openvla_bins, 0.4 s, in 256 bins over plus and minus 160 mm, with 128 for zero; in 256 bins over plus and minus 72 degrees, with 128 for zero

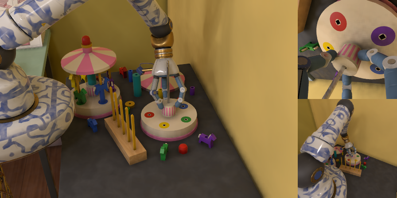R 64 15 1222, 10 99 9, 81 -13 57, 42, tips 0 -29 147, 25 14 146, -26 14 146. Base. Camera 759, -4 -84 -55

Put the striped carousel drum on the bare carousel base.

128 130 129 128 128 128 72 128 125 129 131 129 129 124 130 129 128 128 128
